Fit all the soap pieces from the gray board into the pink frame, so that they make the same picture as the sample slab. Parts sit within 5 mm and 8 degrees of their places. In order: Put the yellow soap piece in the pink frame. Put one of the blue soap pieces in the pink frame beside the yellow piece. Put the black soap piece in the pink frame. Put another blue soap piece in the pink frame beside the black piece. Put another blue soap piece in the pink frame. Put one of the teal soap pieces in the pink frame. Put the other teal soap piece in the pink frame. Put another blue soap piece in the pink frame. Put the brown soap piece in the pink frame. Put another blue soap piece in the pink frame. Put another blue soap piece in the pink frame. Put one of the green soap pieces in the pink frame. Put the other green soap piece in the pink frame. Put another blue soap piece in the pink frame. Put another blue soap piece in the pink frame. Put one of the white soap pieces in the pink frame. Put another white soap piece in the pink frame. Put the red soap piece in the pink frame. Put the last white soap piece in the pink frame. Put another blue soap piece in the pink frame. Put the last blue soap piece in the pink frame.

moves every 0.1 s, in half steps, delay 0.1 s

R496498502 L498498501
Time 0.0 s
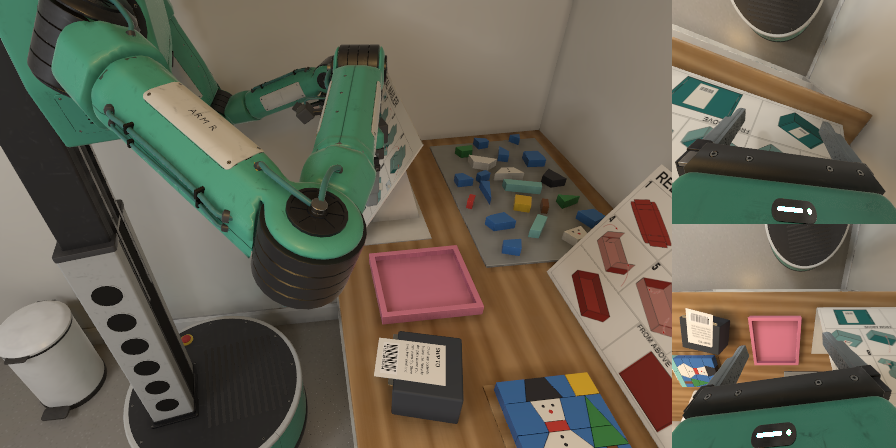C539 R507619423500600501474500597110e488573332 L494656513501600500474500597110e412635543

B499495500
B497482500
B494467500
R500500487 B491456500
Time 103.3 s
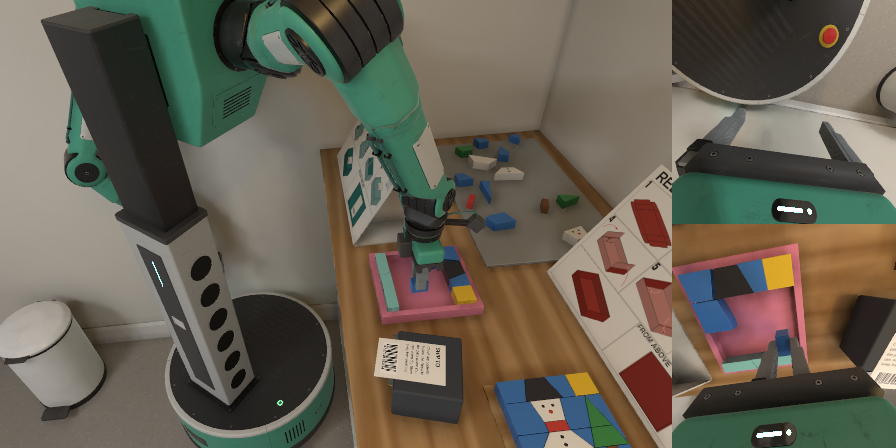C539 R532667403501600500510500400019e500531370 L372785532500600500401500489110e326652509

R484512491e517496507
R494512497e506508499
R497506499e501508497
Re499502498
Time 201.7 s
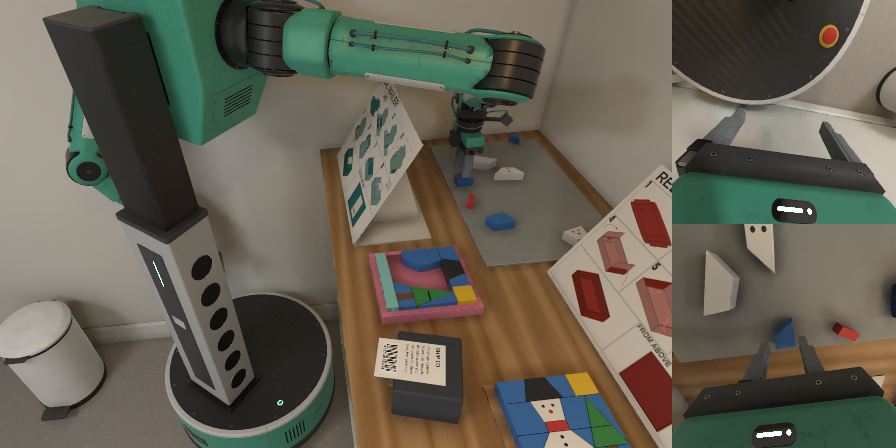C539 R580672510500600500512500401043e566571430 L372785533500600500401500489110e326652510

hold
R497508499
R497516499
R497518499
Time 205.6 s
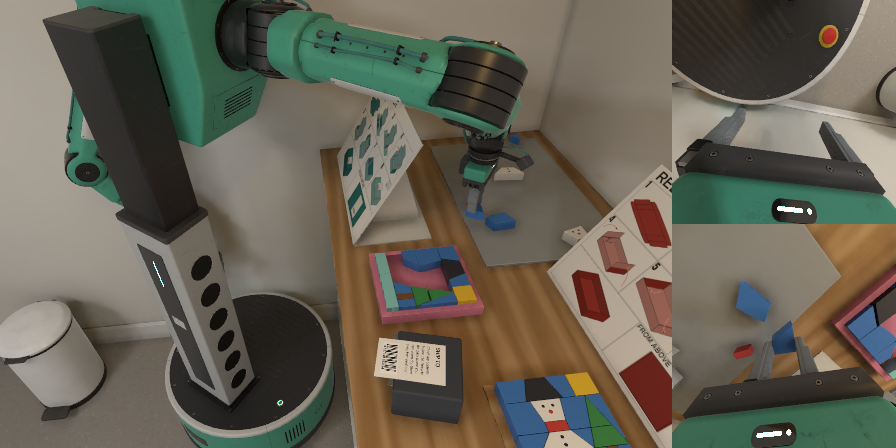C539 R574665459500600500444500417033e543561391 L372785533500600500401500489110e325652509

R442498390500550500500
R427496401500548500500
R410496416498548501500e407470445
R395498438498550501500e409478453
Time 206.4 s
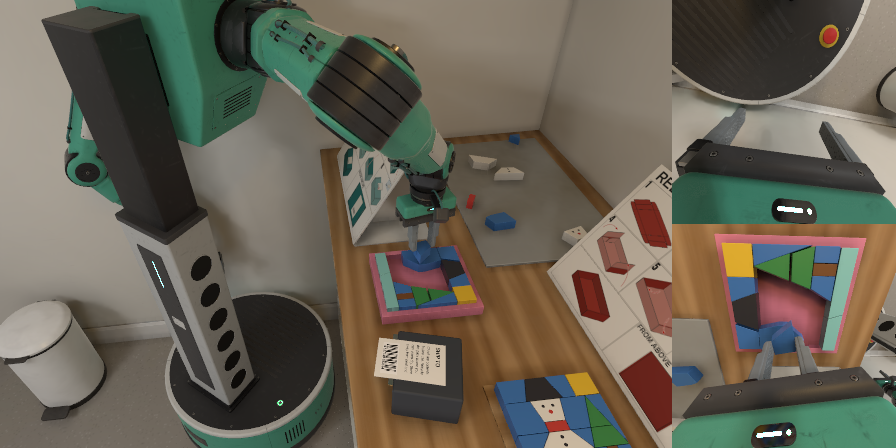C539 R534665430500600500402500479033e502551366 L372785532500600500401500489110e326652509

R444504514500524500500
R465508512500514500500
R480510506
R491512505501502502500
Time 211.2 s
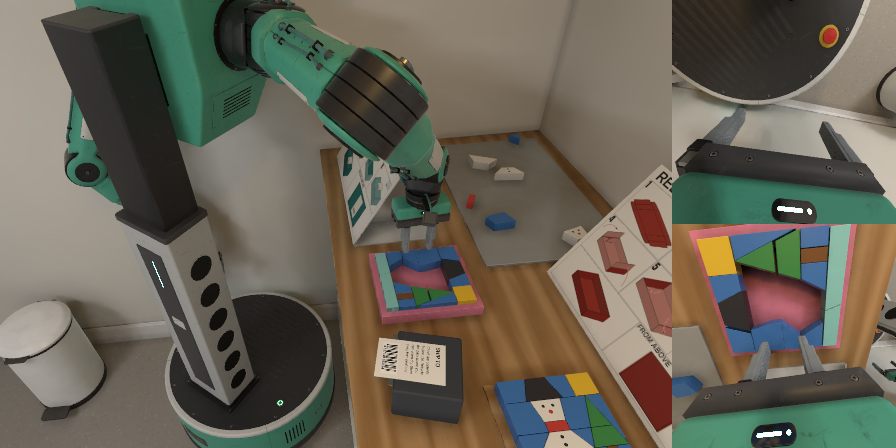C539 R544669432499600500402499478043e513555370 L372785532500600500401500489110e326652509

R619498554500470500500
R603496579500470500500e593530557
R586498599499470498500e593532564
R569498613501470497500e594528575
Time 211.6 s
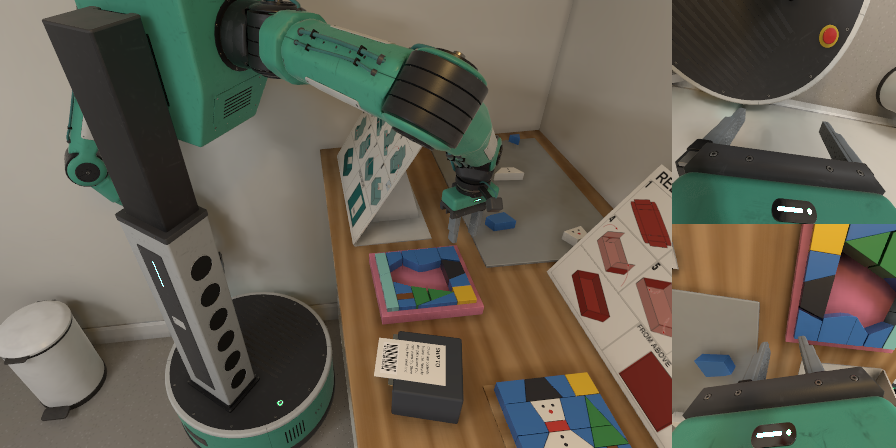C539 R566669443499600500409499460043e528559378 L372785532500600500401500489110e326652509

R555498620502470499500e590522584
R548498624500470500500e584518591
R540498626499470498500
R535496626499470498500
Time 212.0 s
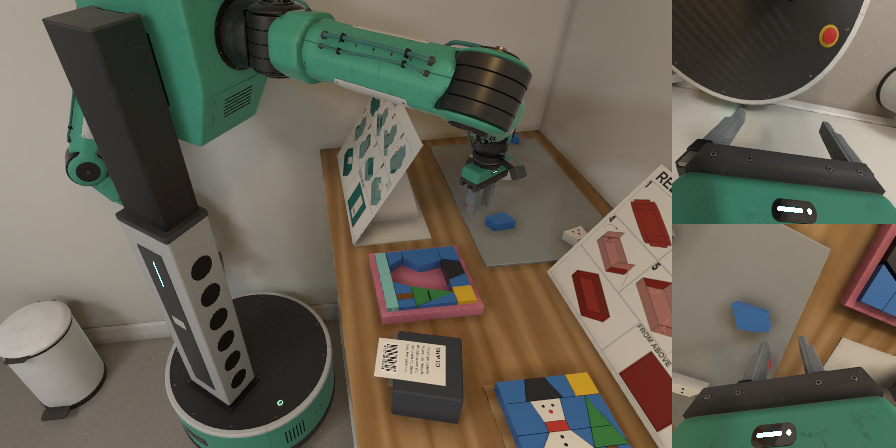C539 R580669468499600500420499440043e548564396 L372785533500600500401500489110e326652510

R533496627502470499500
R533498627502470499500
R533498627500470500500
R535496626500468500500e541510616
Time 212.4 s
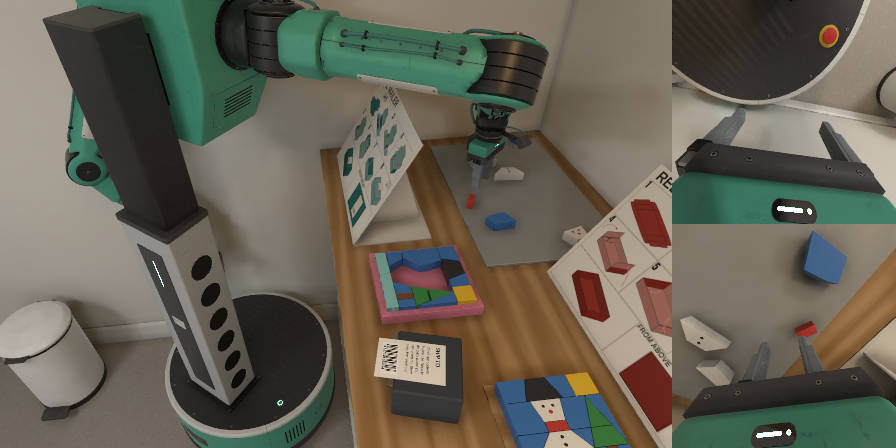C539 R589669499500600500438499421043e565568426 L372785533500600500401500489110e326652510

R536496624502470499500e531508615
R531496606502474499500e521508600
R525498582502480499500e514506586
R519500553501486497500e507506560
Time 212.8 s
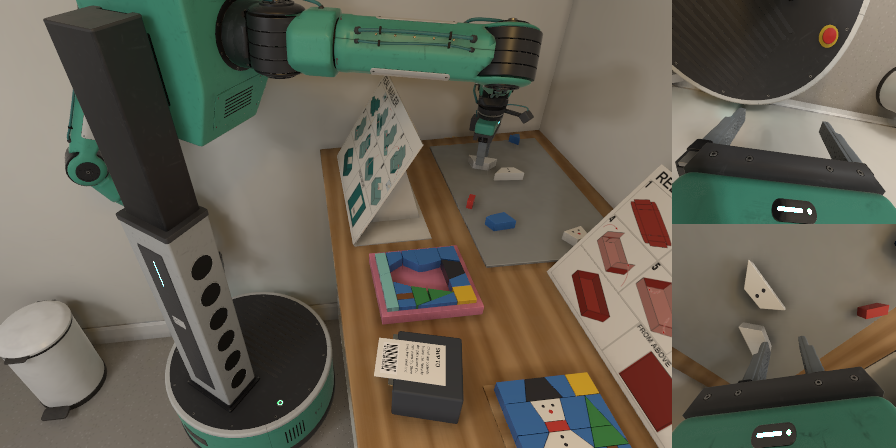C539 R596669522499600500454499411043e570570444 L372785533500600499401500489110e326652509

R511506533501490497500e504512541
R504512516
R501512506
R499506503500500500500
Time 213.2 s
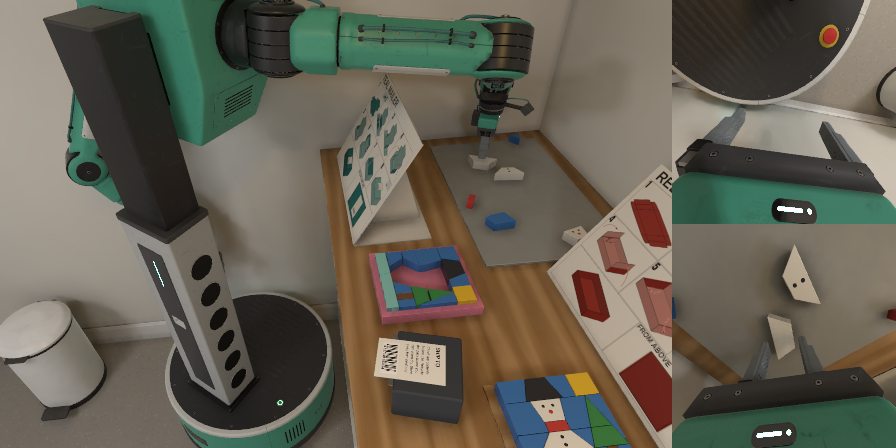C539 R599671531500600500462500408043e571572454 L372785533500600500401500489110e326652509

hold
hold
hold
hold
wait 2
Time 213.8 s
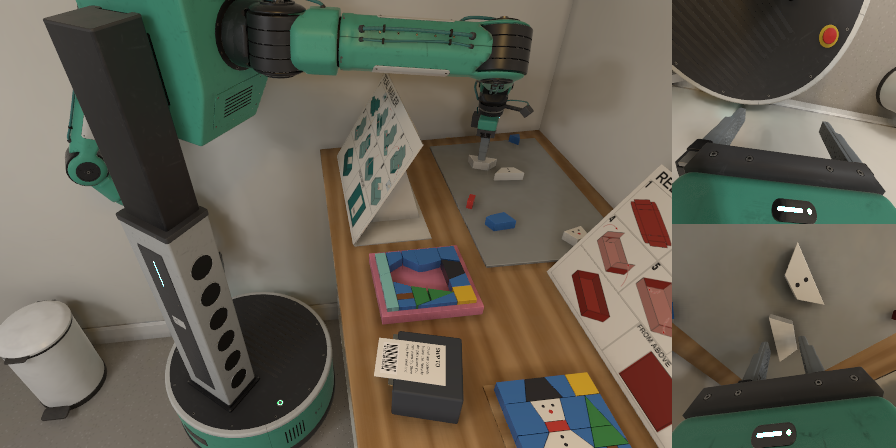C539 R599672531500600500462500408043e571572455 L372785533500600500401500489110e326652509

R496496497
R495496496
hold
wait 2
R497506499
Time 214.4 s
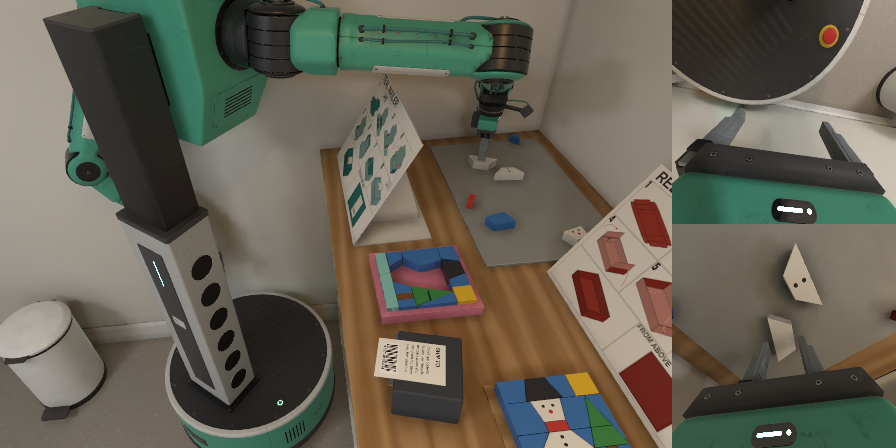C539 R599671531500600500462500408043e571572454 L372785533500600500401500489110e326652509

R497516499
R499518498500498500500
R499514498
R497508499
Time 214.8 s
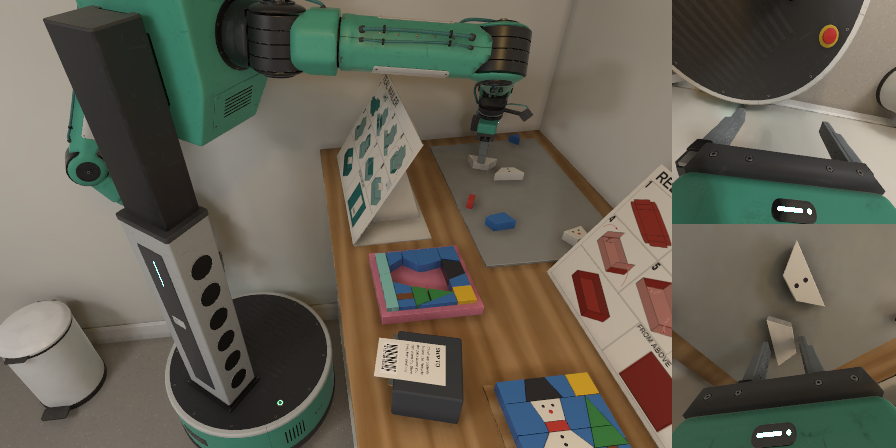C539 R599674531500600500462500407043e571573455 L372785533500600500401500489110e326652509

R496500500
hold
hold
hold
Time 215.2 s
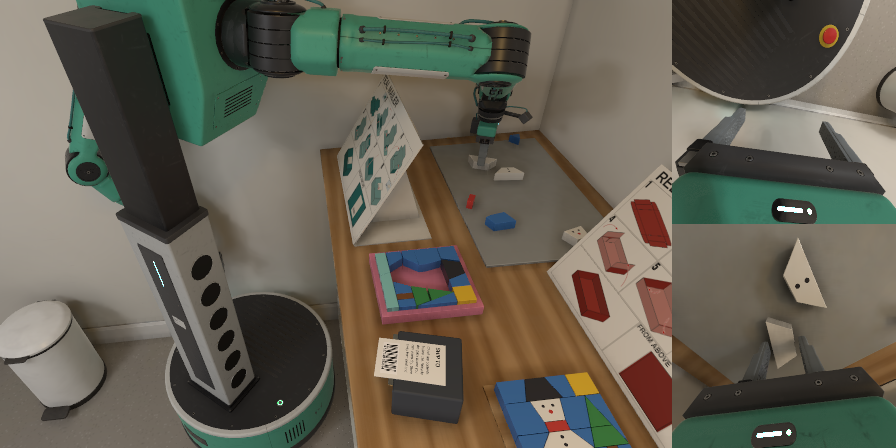C539 R599676531500600500462500407043e570574455 L372785533500600500401500489110e326652509

R498498501500500500484
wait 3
R497496499500500500493
R497496499500500500504
hold
hold
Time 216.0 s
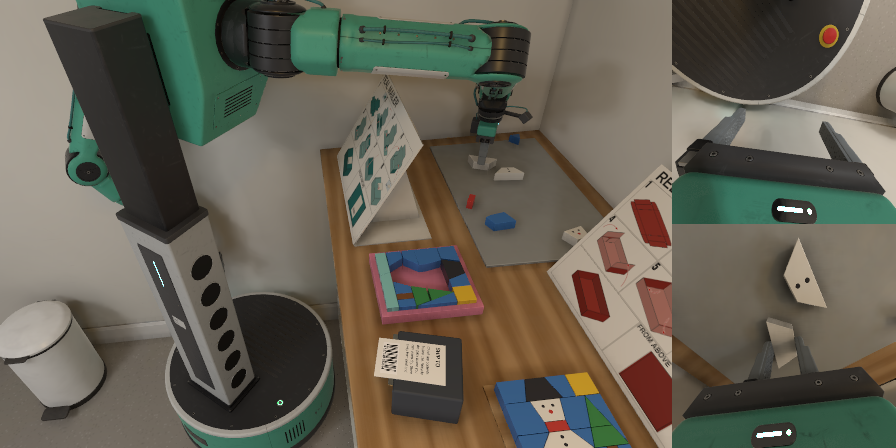C539 R599676531500600500462500407033e570574456 L372785533500600500401500489110e326652509

hold
R497498499
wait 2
R497466499
R497440499
R495446491500504500500
R491470480500506500500
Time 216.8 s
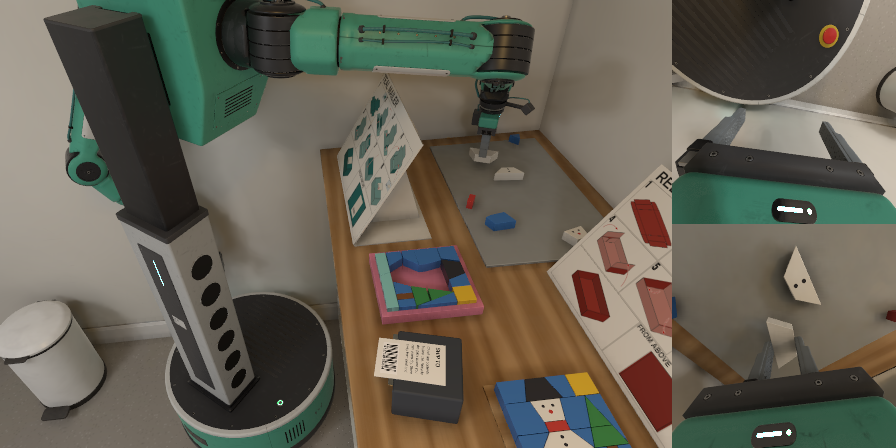C539 R599667530500600500461500408033e571571452 L372785533500600500401500489110e326652509

R486484457500512500500
R481486431500520500500
R472490400500526500500
R466494380500532500500
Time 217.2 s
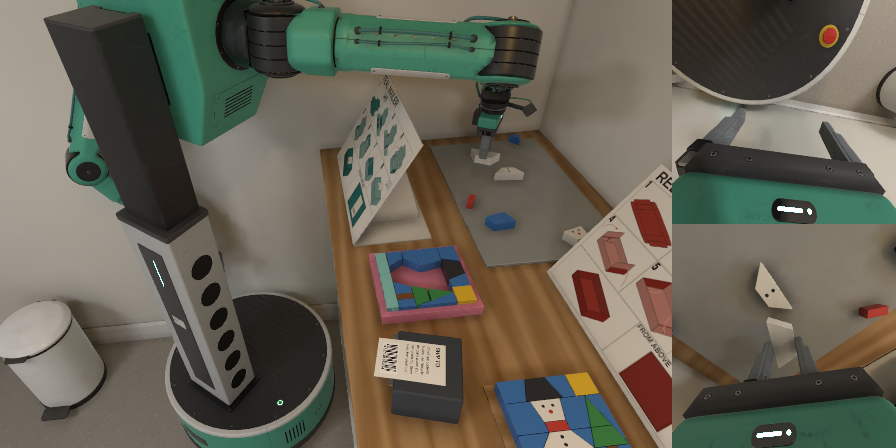C539 R595665516500600500449500414033e568569436 L372785533500600499401500489110e326652509

R463496370500534500500
R461498371500534500500
R459498375500532500500
R456498374498532501500
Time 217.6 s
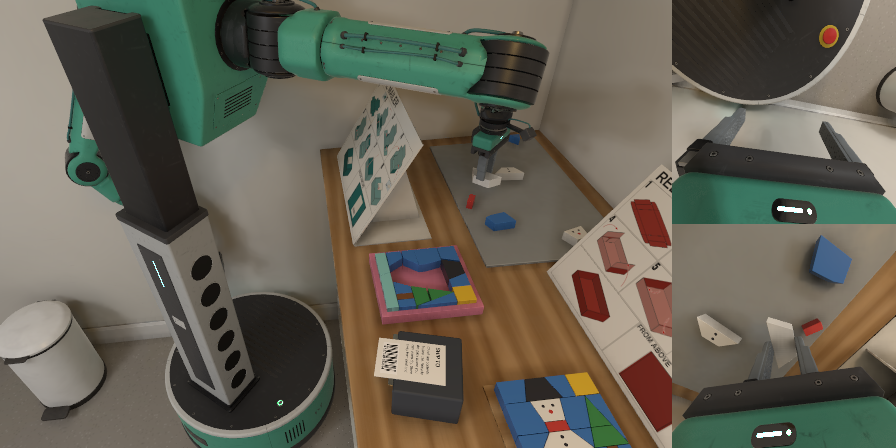C539 R588665491500600501431501427033e561567417 L372785532500600500401500489110e326652509

R451498374498532501500e430488394 Le500500500
R446498377500530500500e422490399
R440498382500530500500e413488404
R431498383498530501500e408482411
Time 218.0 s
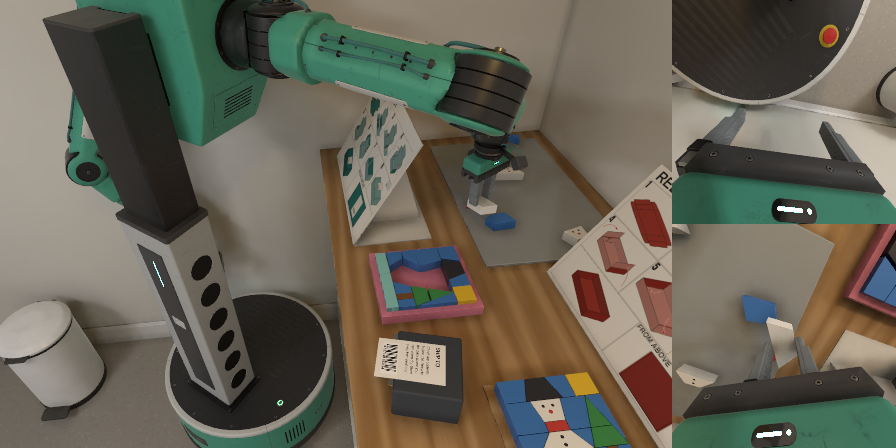C539 R576665461500600500415500448033e541563389 L372785533500600500401500489110e326652510

R423496389498530501500e403480420
R416496397500528500500e399476429
R407498405500526500500e393472435
R400498413500526500500e392472446
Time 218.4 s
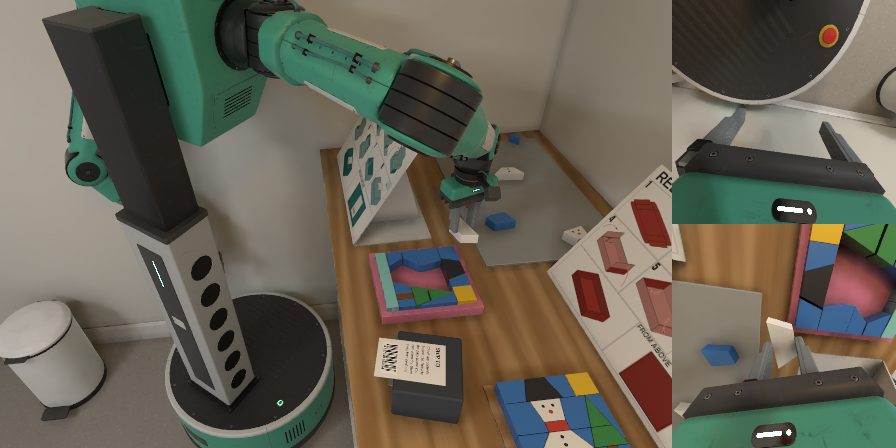C539 R559665438500600500405500467033e519558372 L372785533500600500401500489110e326652510

R391498422498528501500e388468451
R387498433500526500500e387472462
R399500450500520500500e411468477
R416500465500516500500e449454493
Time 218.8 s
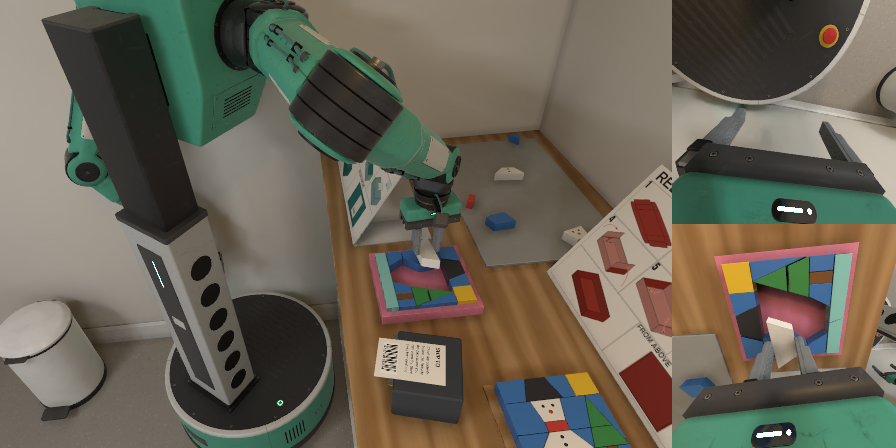C539 R536665423501600500401501485033e495551364 L372785532500600500401500489110e326652510

R443502478499512503500e478464501
R465506489499508503500
R482510496
R490512498
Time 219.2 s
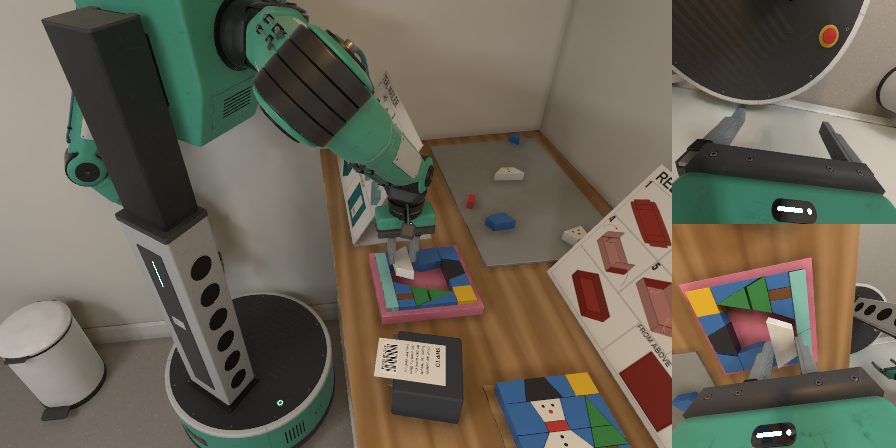C539 R527667420500600500400500492033e491547363 L372785532500600500401500489110e326652509

R497508499
hold
R499498503
hold
hold
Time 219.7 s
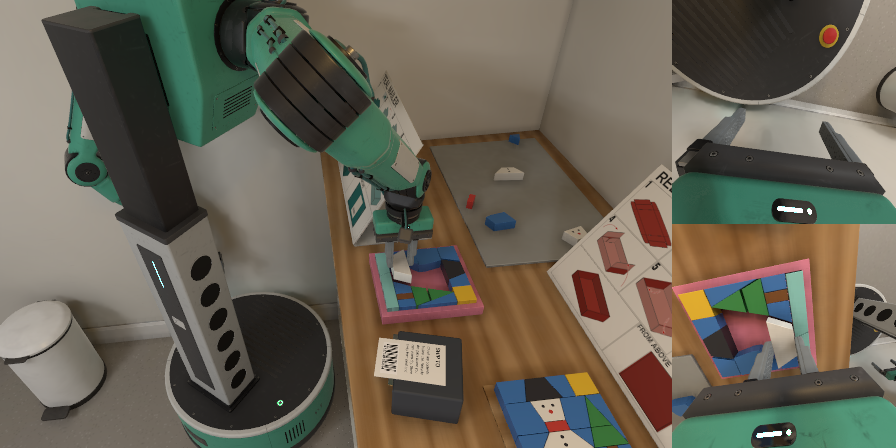C539 R526668420500600500400500492033e492548363 L372785532500600500401500489110e326652509

hold
hold
R499498503
R500500504
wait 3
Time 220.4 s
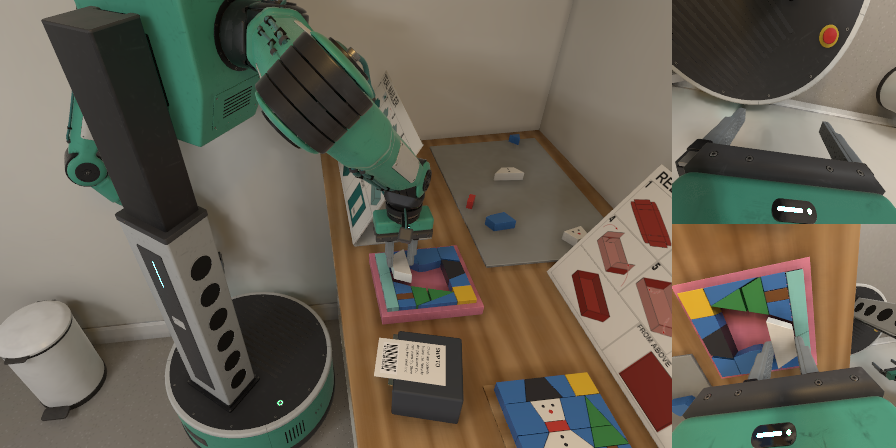C539 R527668420500600500400500492033e492549363 L372785532500600500401500489110e326652509

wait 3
R499500503500502500500
R499504503
R499506503
R499508503
R498516501
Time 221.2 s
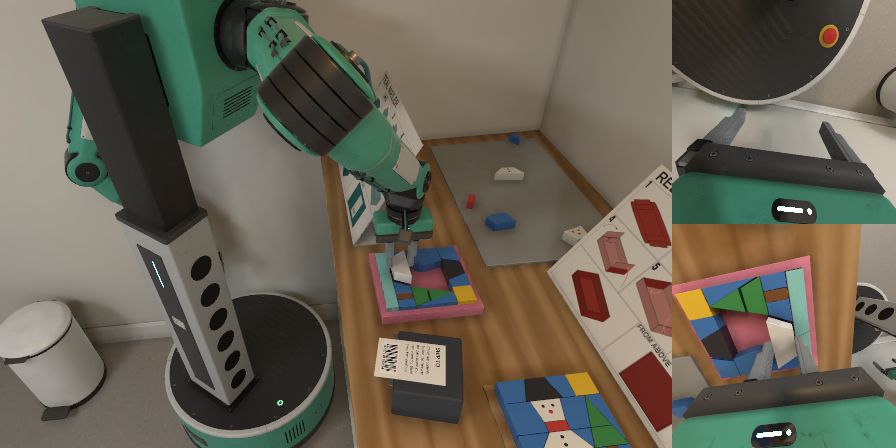C539 R527670420500600500400500493033e493550363 L372785532500600500401500489110e326652509

R498520501
R496518502
R496514502
R496508502
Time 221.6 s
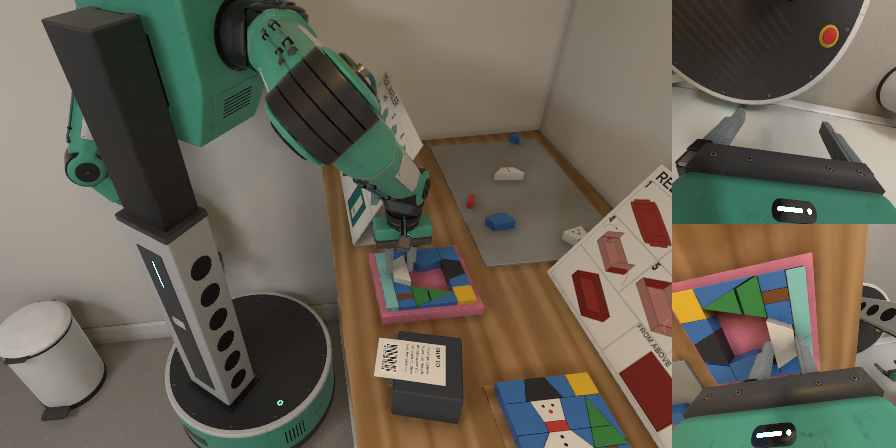C539 R526674420500600500400500493033e494553363 L372785532500600500401500489110e326652509

R496502502
R496500502
hold
hold
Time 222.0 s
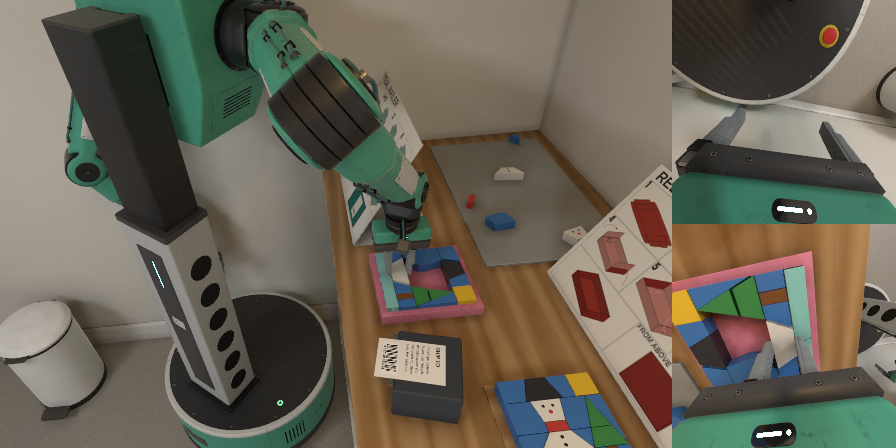C539 R526675420500600500400500493033e494554363 L372785532500600500401500489110e326652509

hold
hold
R498498501500500500510
R498498501500500500505
hold
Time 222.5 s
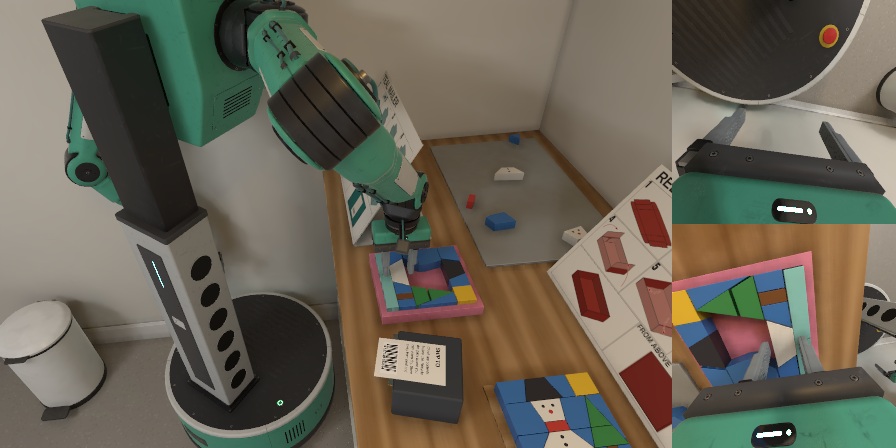C539 R526675420500600500400500493037e494554363 L372785532500600500401500489110e326652509

hold
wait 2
R499486503
R501474502
R506470503
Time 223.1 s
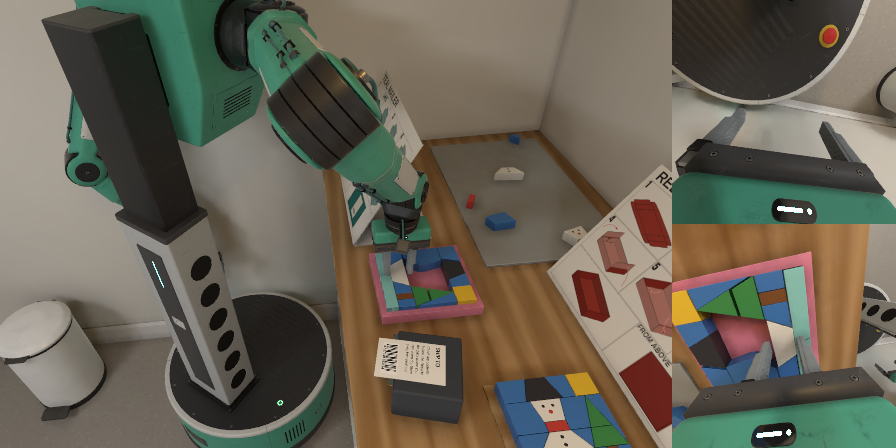C539 R526673420500600500400500493038e493552363 L372785532500600500401500489110e326652509

R519474506499498498500
R541484512499492498500
R565494520500488500500
R592500533500482500500
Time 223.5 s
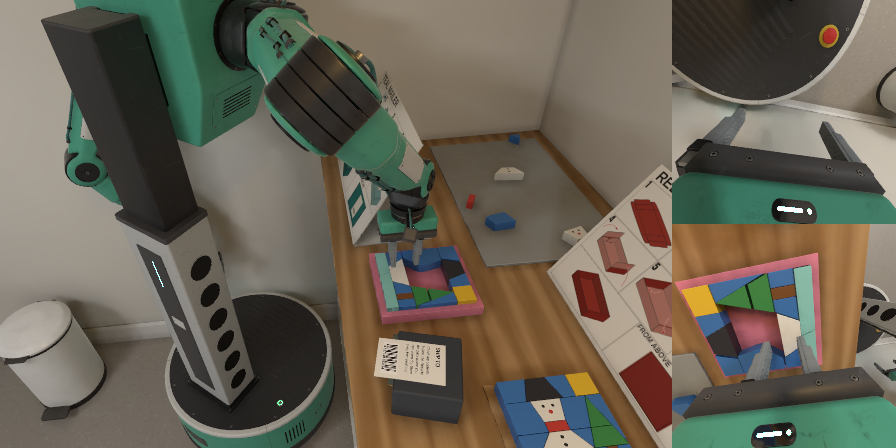C539 R532669422500600500401500489038e499550365 L372785532500600500401500489110e326652509

R611500548500478500500
R612498563500474500500e601528541
R605498574500472500500e596530544
R596498583500470500500e597534555
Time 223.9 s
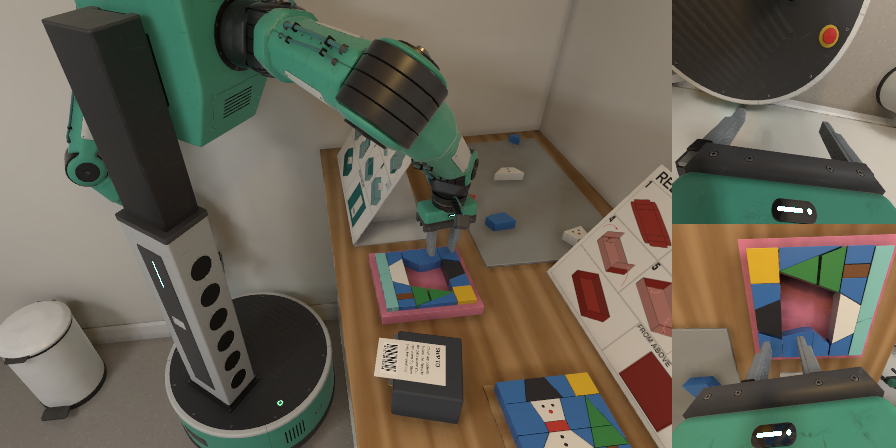C539 R556669433500600500404500472038e520555373 L372785532500600500401500489110e326652510

R589498591499468498500e593534560
R581498597499464498500
R573496604500462500500
R569496608500460500500
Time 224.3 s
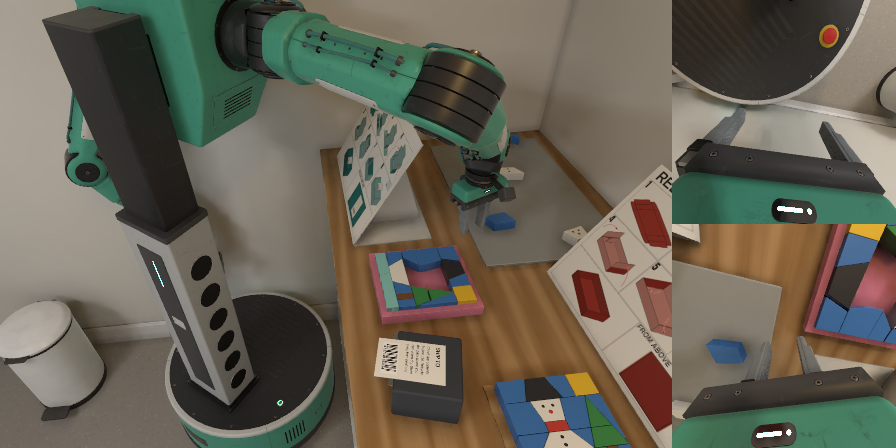C539 R573669450500600500413500451038e536561384 L372785532500600500401500489110e326652509

R565498610502460499500
R561498610502458499500
R559498611501454497500
R561498610499452498500
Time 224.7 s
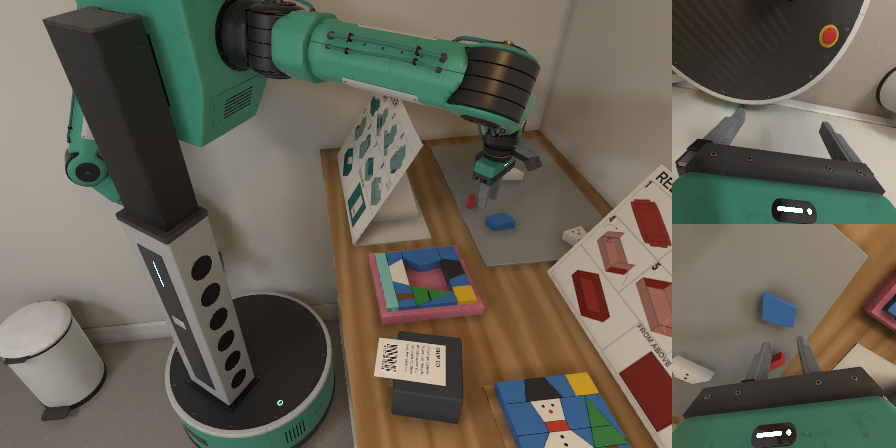C539 R587669474499600500431500427038e553565403 L372785533500600500401500489110e326652509

R561498610500450500500e556510606
R562496609502450499500
R567494605501448497500
R555498586500454500500
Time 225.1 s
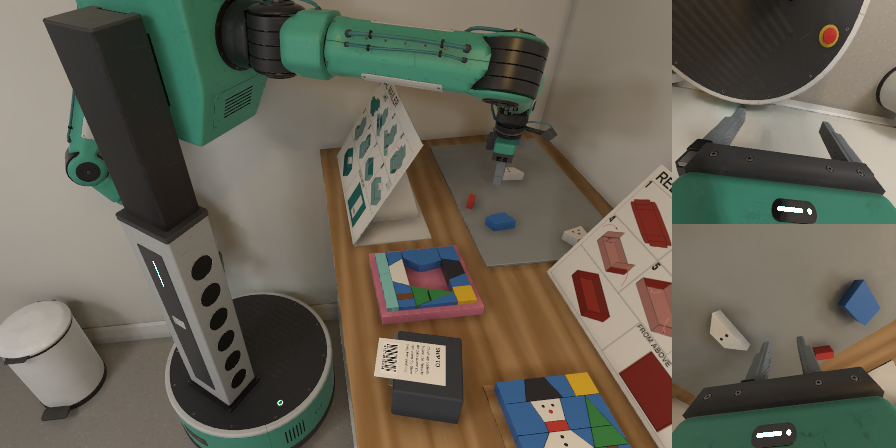C539 R603669501500600500468500405038e567569432 L372785533500600500401500489110e326652510

R545498567500462500500
R532502544501474497500
R519506526501484497500
R508510511502490499500
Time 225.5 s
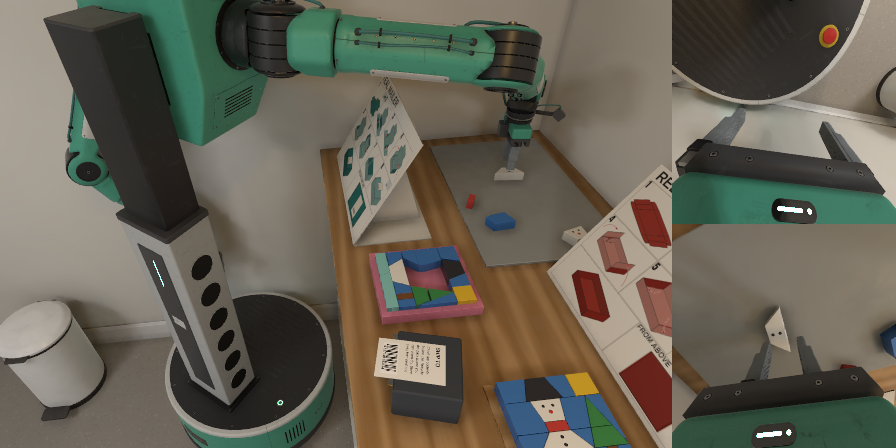C539 R612669514500600500492500400038e570572444 L372785533500600499401500489110e326652509

R503512505
R501508502
hold
hold
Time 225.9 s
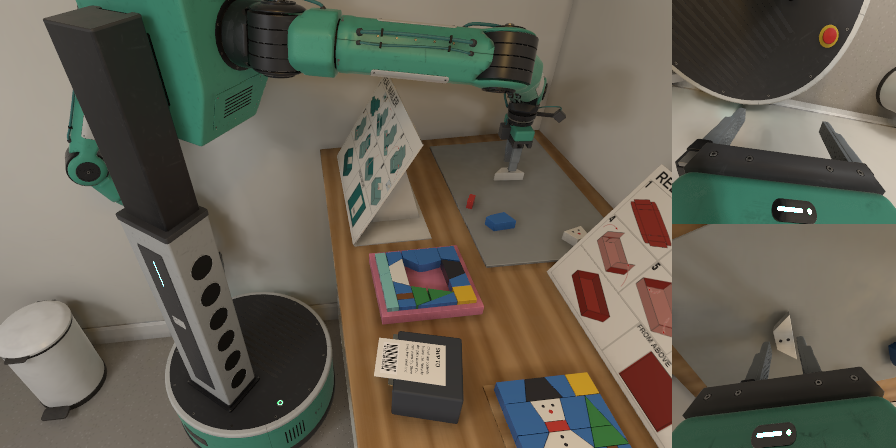C539 R614672516500600500495500400038e570573446 L372785533500600500401500489110e326652509

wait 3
R497496499
R496496497
hold
R496496497
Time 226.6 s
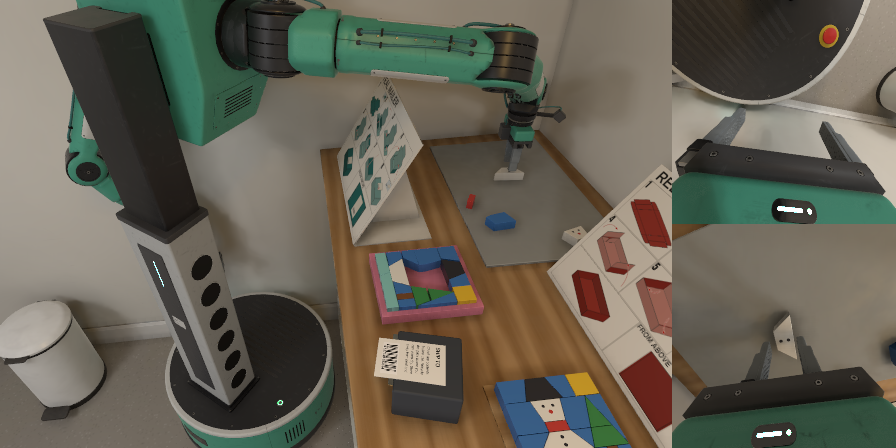C539 R614672516500600500495500400038e570573446 L372785533500600500401500489110e326652509

hold
hold
R497506499
R496516500500498500500
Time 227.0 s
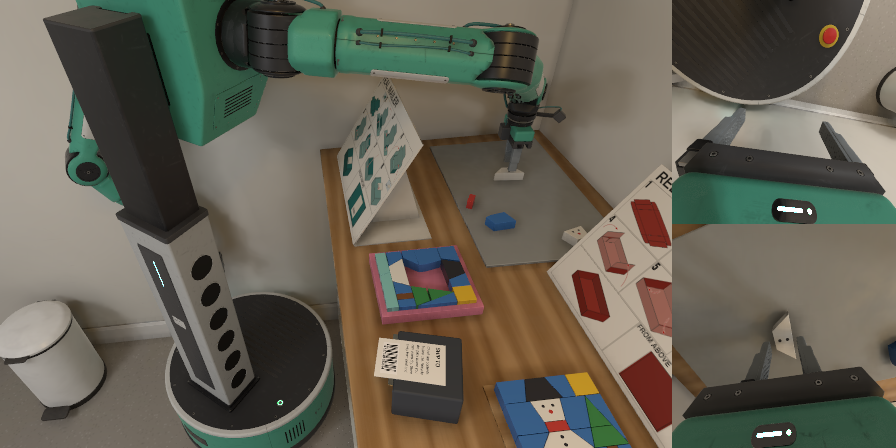C539 R613672515500600500495500400038e570573446 L372785533500600500401500489110e326652509

R496518500
R497514499
R497506499
R497500499
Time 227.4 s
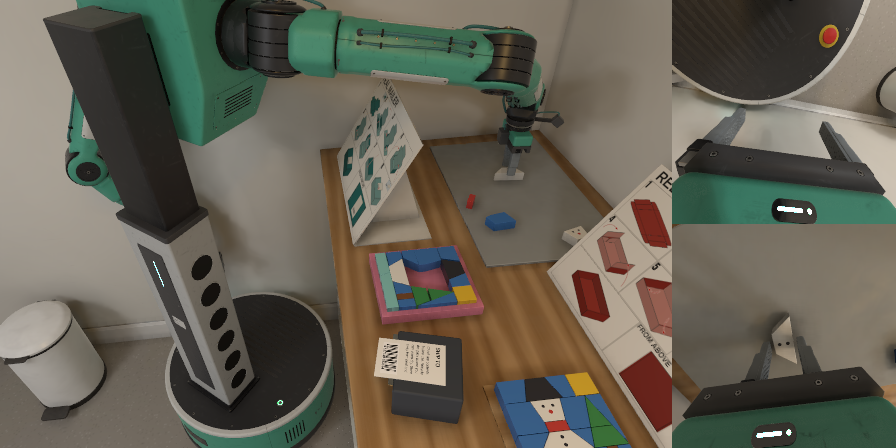C539 R613676515500600500496500400038e570574447 L372785533500600500401500489110e326652509

hold
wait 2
R500498500
R500500500
hold
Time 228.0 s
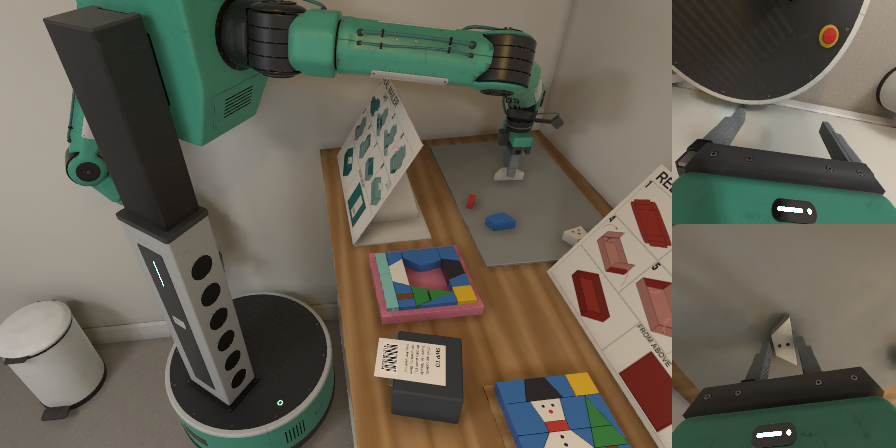C539 R614676516500600500496500400038e570575447 L372785533500600500401500489110e326652509

hold
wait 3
R497496499500500500484
hold
hold
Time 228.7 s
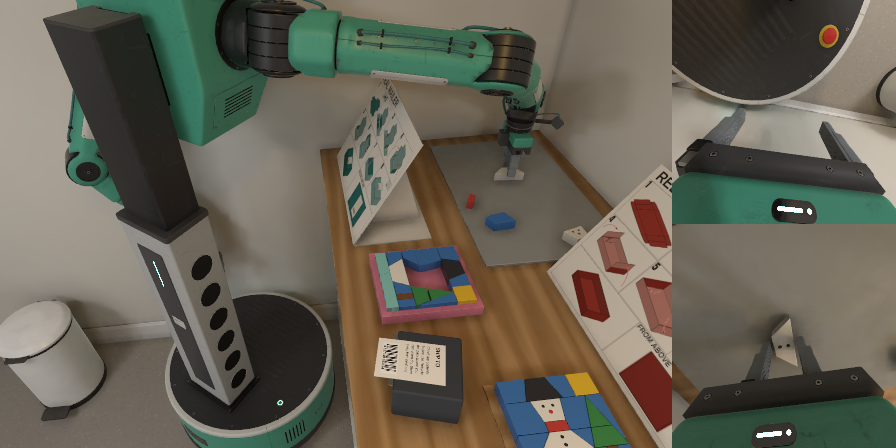C539 R613676516500600500496500400029e570575447 L372785533500600500401500489110e326652509

hold
hold
R497498499499500498504
hold
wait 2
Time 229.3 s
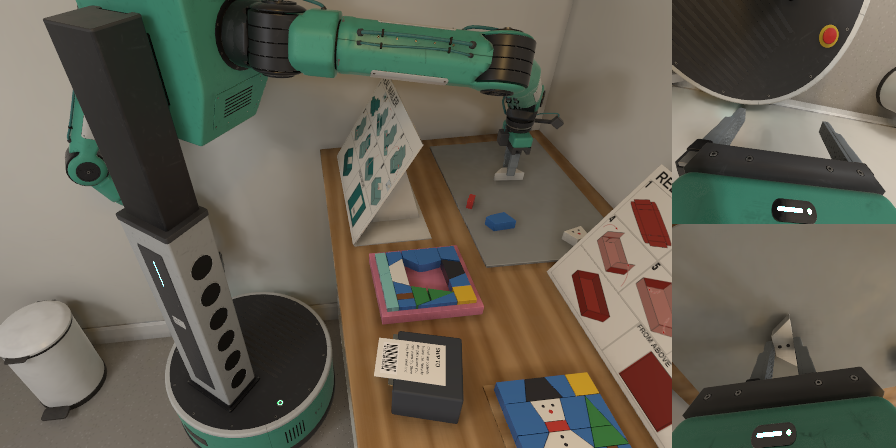C539 R613676515500600500496500400029e570575447 L372785533500600500401500489110e326652509

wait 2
R497466499
R497440499500502500500
R492446493500504500500
R483470484500506500500
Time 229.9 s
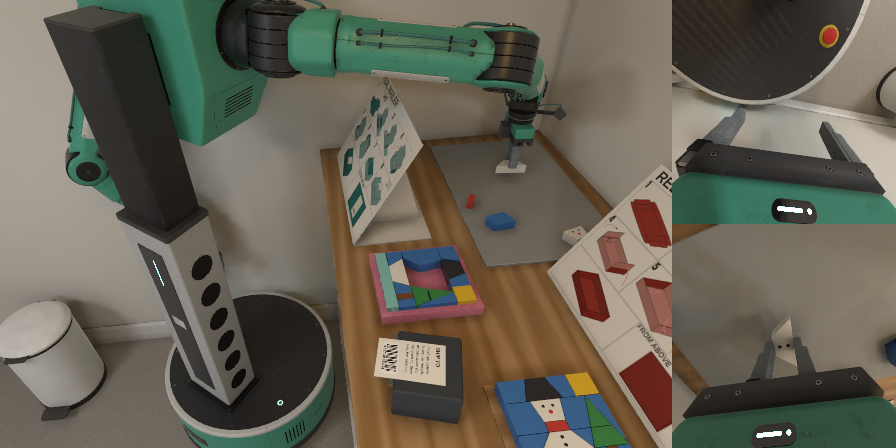C539 R613668515500600500495500400029e569571443 L372785533500600500401500489110e326652509

R470482464500514500500
R456486442500524500500
R440490416500534500500
R428494398500540500500
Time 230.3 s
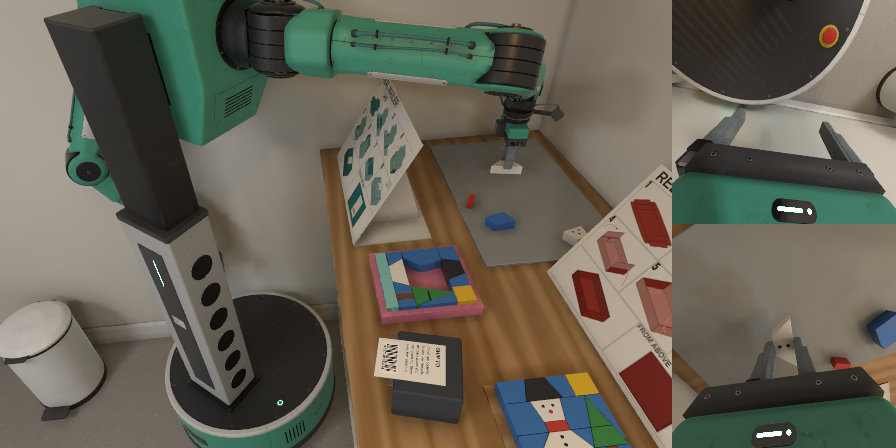C539 R606665506501600500482500402029e568570434 L372785533500600499401500489110e326652509

R423498389500544500500
R424498386501546502500
R427498387499544503500
R428498384498544501500e431484399 Le500500500
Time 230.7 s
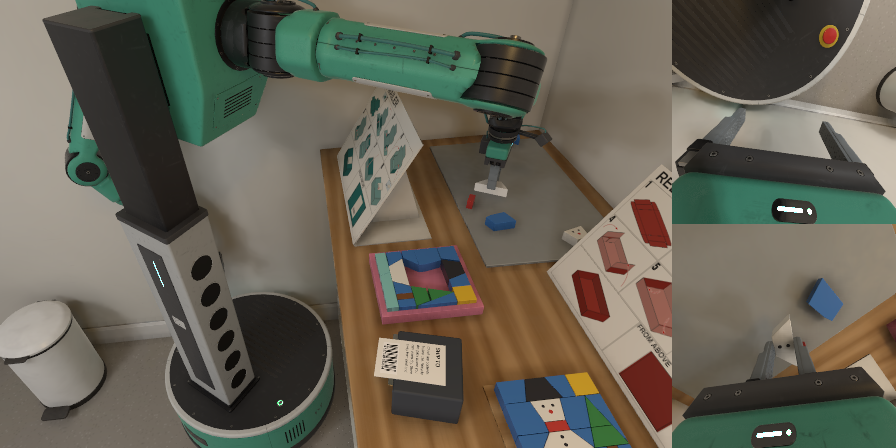C539 R589665479500600500447500415029e554565405 L372785533500600500401500489110e326652510

R427498387500544500500e423486401
R425498388500544500500e416484406
R420498388498544501500e412478415
R418498392500544500500e403476420
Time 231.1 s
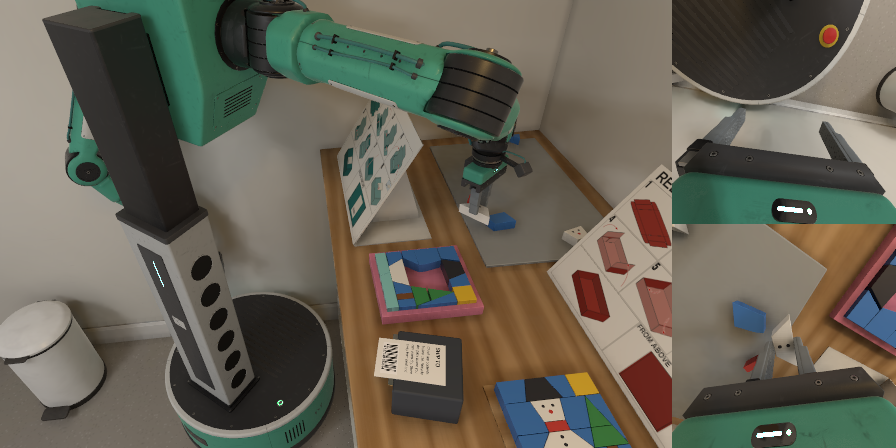C539 R575665457501600500425500434029e541563389 L372785533500600500401500489110e326652510

R413498396500544500500e398474427
R408498404500544500500e392472433
R402498409498544501500e391476444
R398498418498544501500e389476452
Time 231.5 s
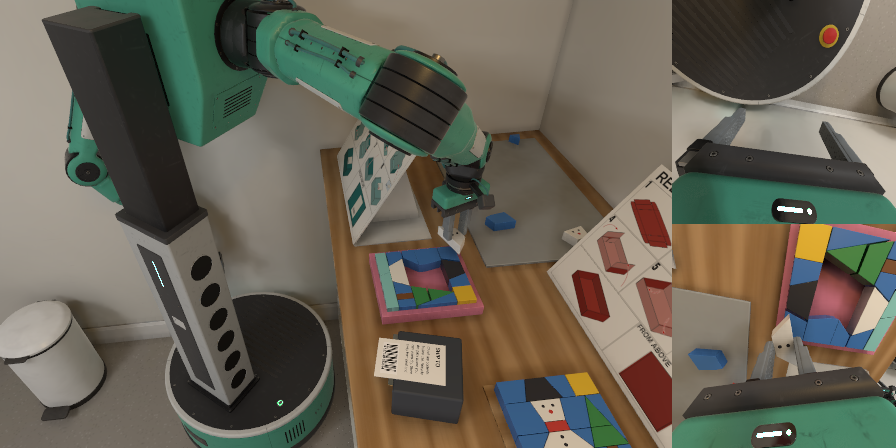C539 R556666435501600500407501462029e519557372 L372785532500600500401500489110e326652510

R408498438500538500500
R424498454501530502500
R447502472499520503500
R467508484498512501500
